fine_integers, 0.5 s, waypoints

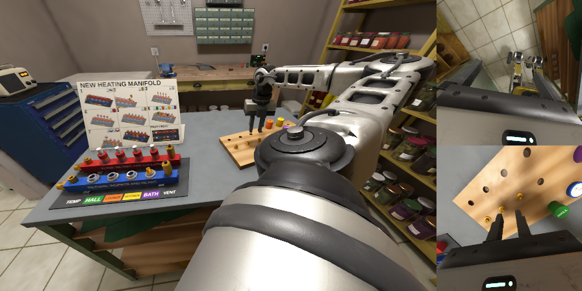R 189 -612 101, 0 0 -100, -88 -47 -1, 27. L 305 264 318, 0 0 -100, 0 -100 0, 110. Base. Head -62 38. Camera 80 -76 428, 37 -69 -62, -88 -47 0
18875,-61233,10097,-26878,16170,-31,2655,30533,26416,31838,31412,5,12,11000,0,0,0,-10811,6692

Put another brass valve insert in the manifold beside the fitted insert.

16781,-64338,8733,-26929,16190,-43,2655,30543,26433,31819,31417,3,8,11000,-2,3,2,-10806,6692
